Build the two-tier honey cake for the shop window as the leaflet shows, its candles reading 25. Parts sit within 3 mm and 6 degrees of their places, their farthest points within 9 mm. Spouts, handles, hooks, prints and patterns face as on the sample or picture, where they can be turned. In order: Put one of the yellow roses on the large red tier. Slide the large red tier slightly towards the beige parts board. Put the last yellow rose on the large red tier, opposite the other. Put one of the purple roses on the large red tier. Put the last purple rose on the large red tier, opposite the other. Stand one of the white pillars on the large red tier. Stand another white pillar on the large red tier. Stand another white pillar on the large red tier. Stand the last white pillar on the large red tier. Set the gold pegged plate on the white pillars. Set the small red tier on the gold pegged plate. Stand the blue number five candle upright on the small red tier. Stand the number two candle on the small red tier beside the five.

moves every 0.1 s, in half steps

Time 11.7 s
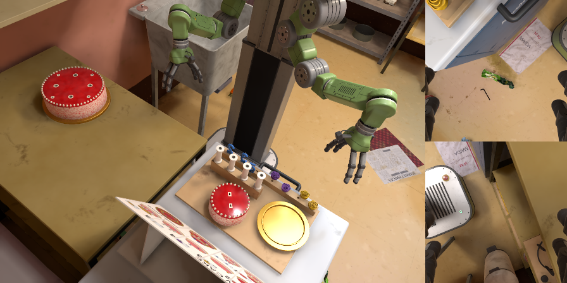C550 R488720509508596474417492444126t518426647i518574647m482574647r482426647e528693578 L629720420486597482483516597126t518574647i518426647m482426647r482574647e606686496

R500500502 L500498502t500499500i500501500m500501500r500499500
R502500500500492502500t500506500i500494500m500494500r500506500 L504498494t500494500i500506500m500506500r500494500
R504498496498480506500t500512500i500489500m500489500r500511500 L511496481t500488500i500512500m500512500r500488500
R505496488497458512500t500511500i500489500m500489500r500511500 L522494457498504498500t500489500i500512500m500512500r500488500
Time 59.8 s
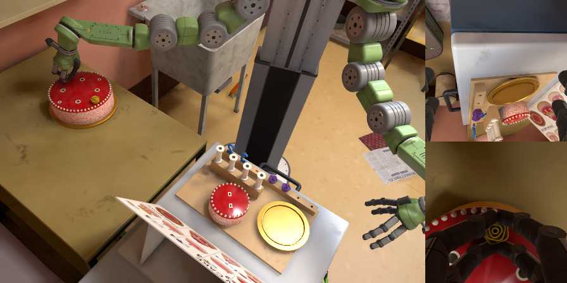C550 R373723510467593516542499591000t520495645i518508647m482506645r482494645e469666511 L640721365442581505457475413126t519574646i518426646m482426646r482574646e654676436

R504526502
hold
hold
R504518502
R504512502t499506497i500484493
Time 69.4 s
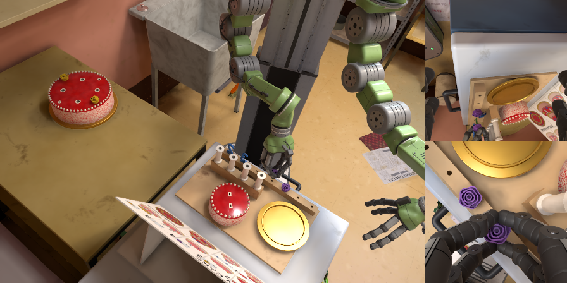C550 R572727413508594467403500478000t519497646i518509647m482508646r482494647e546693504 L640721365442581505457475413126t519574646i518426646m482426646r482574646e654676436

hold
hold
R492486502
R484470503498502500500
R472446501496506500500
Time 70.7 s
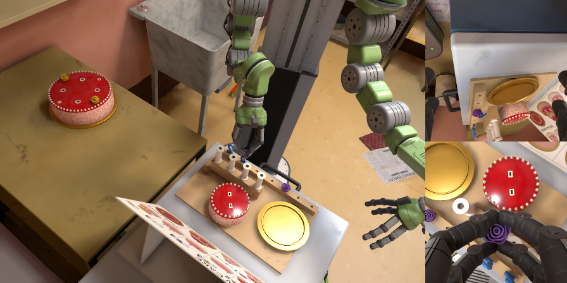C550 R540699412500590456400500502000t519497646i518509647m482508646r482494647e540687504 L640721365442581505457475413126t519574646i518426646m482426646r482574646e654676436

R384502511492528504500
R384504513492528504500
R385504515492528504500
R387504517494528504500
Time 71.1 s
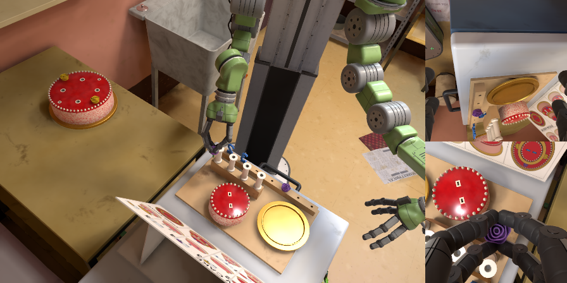C550 R516700414489587451402499521000t519497646i518509647m482508646r482494647e537689506 L640721365442581505457475413126t519574646i518426646m482426646r482574646e654676436

R387504521494528504500
R387504523496528504500
R387504525496528502500
R387504529496528502500
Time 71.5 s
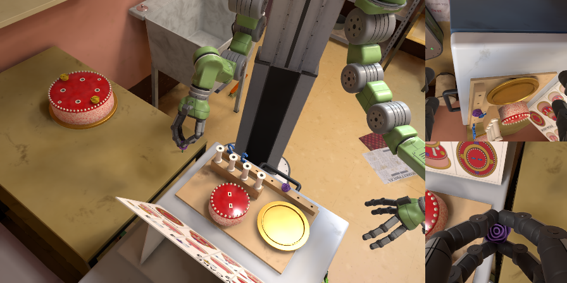C550 R492701417478585452408499540000t519497646i518509647m482508646r482494647e533691505 L640721365442581505457475413126t519574646i518426646m482426646r482574646e654676436

R387504531498528504500
R389504535498528504500
R392502537498528502500
R392504539500528502500
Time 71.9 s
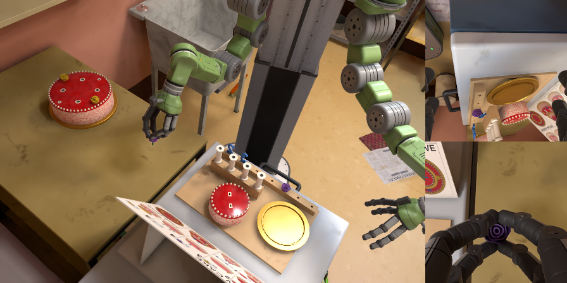C550 R468702424468584456418499557000t519497646i518509647m482508646r482494647e527691504 L640721365442581505457475413126t519574646i518426646m482426646r482574646e654676436

R394504541502528502500
R394504545502528500500
R396502547500528500500
R396502549500528500500
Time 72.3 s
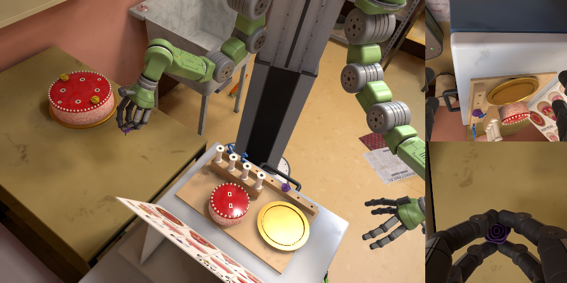C550 R446703433460584464431499572000t519497646i518509647m482508646r482494647e519689501 L639721365442581505457475413126t519574646i518426646m482426646r482574646e654676436

R398504551502526498500
R398502555504526498500
R400502556504528498500
R402502558502528496500
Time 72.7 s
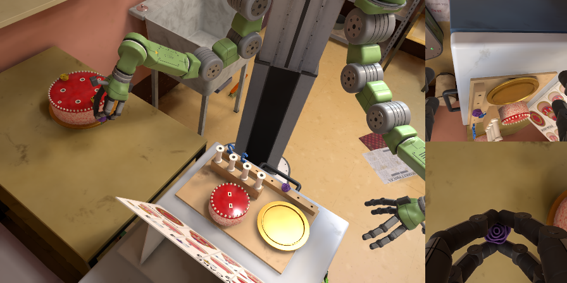C550 R424704444456586474446498584000t519497646i518509647m482508646r482494647e508686499 L639720365442581505457475413126t519574646i518426646m482426646r482574646e654676436

R403502562502528496500
R405502564504526494500
R407502564504526494500
R407500566504526494500
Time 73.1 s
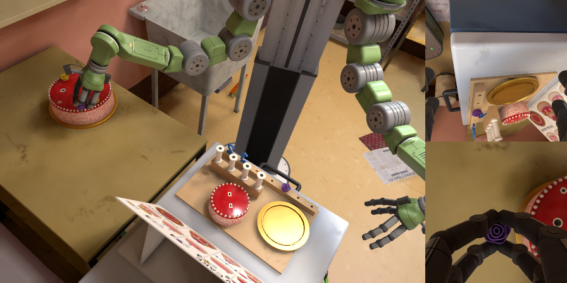C550 R404704457457589484463499593000t519497646i518509647m482508646r482494647e495680498 L639720365442581505457475413126t519574646i518426646m482426646r482574646e654676436

R409502568504526494500
R411502570504526492500
R413504572504526492500
R427516563502522494500
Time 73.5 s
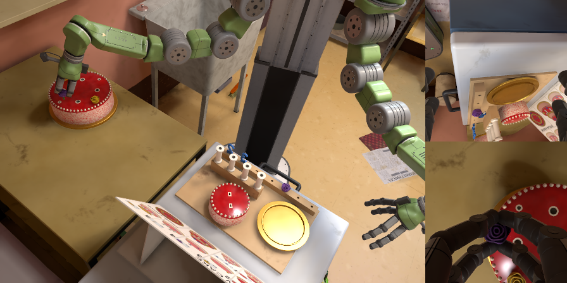C550 R385706471460592494481498598000t519497646i518509647m482508646r482494647e479670499 L639720365442581505457475413126t519574646i518426646m482426646r482574646e654676436

R444532551502516494500
R469538529502510498500
R488532511
R502520500
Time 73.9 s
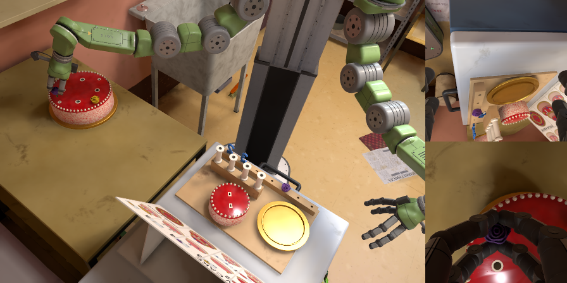C550 R376713478463593498489497599000t519497646i518509647m482508646r482494647e473667501 L639720366442581505457475413126t519574646i518426646m482426646r482574646e654676436

R504504498500500500500
hold
hold
R502498502
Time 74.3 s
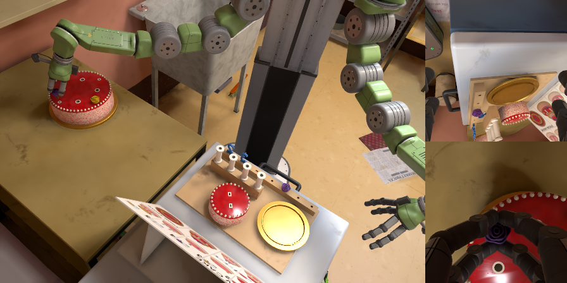C550 R377714478463593498489497599000t519497646i518509647m482508646r482494647e473667501 L639720365442581505457475413126t519574646i518426646m482426646r482574646e654676436

hold
R504496502
hold
hold
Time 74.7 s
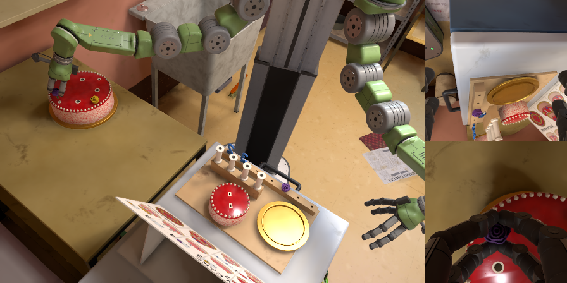C550 R377713478463593498489497599000t519497646i518509647m482508646r482494647e473667501 L639720365442581505457475413126t519574646i518426646m482426646r482574646e654676436

R504498500
hold
hold
R504508502
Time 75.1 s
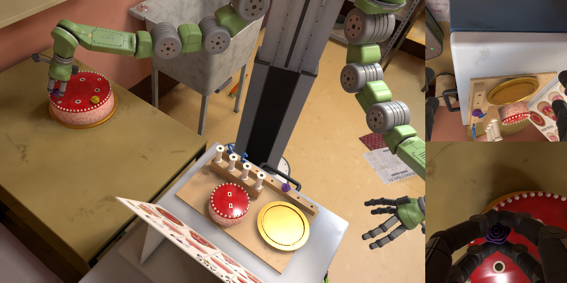C550 R377714478463593498489497599000t519497646i518509647m482508646r482494647e473667501 L639720365442581505457475413126t519574646i518426646m482426646r482574646e654676436

R504518504
R502522502
R502518502502500502500
R502518502
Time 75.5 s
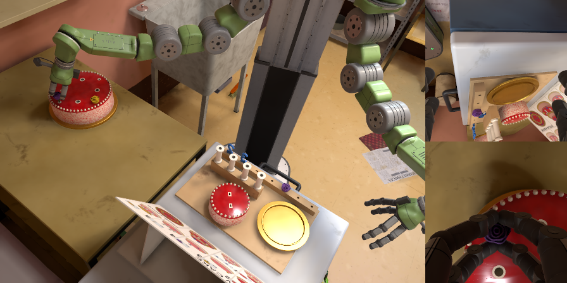C550 R377718478463593499489496599000t519497646i518509647m482508646r482494647e474669501 L639720365442581505457475413126t519574646i518426646m482426646r482574646e654676436

R504522502500500500500
R502524502
R502534502
R502538502
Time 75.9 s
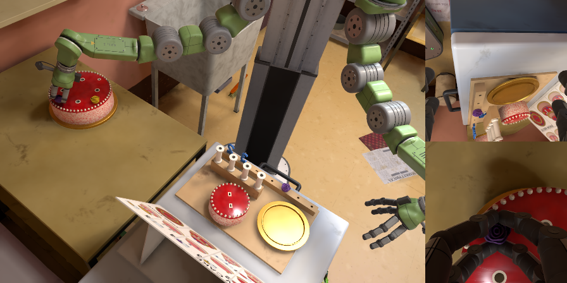C550 R377721478462593499489497599000t520497646i518509647m482507646r482495647e474671501 L640720366442581505457475413126t519574646i518426646m482426646r482574646e654676436

R502536502
R502528502
R502526502
hold
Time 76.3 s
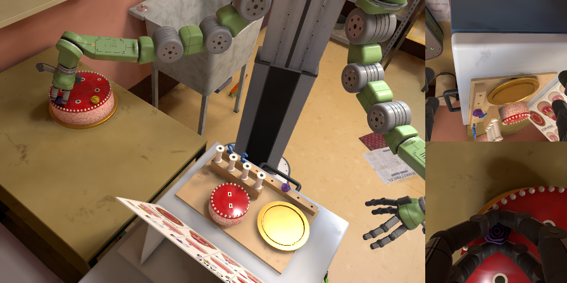C550 R377723478462592499489497599000t520497646i518509647m482508646r482495646e474671501 L640721365442581505458475413126t519574646i518426646m482426646r482574646e654676436

hold
R502520502
R502514502t499508495
R502506502t499503498i500489495m500491496r500509496
R502500502t499493500i500500498m500502499r500497499
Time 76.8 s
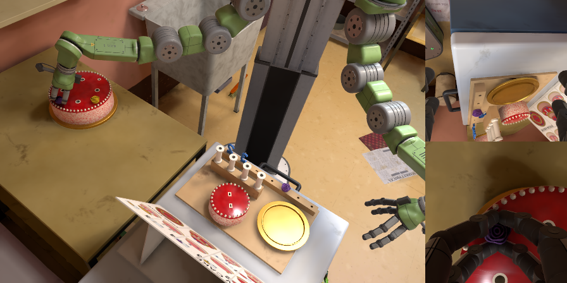C550 R377723478463593499489497599000t519497646i518509647m482508646r482495646e474671501 L639721365442581505457475413126t519574646i518426646m482426646r482574646e654676436

Rt499486500i500508499m500509500r500488500
Rt499486501i500510500m500511501r500487501
Rt500489501i500510501m500511501r500487501
Rt500496501m500509501r500489502
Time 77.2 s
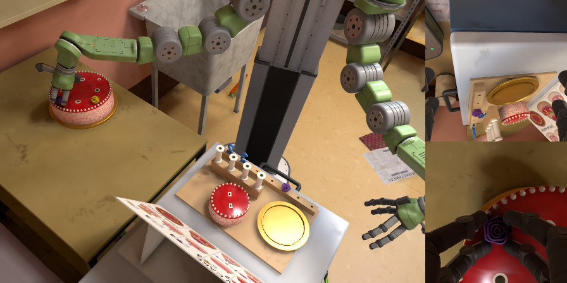C550 R377723478463593499489497599019t518482646i518517646m482517646r482485646e474671501 L639720365442581505457475413126t519574646i518426646m482426646r482574646e654676436

Rt500499500i500502500m500503500r500491501
Rt500501500i500499500m500499500r500493501
R502498502r500494501
R502486502r500495502
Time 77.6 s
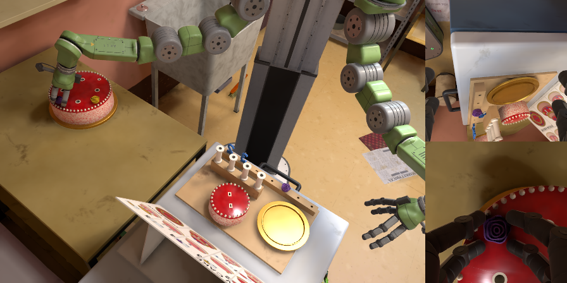C550 R377723478463593499489497599020t519482647i518518647m482519646r482479646e474671501 L639720365442581505457475413126t519574646i518426646m482426646r482574646e654676436

R506470498r500497502
R521452485500494504500r500502500
R541448468498490506500r500505499
R566460449496484506500r500505499
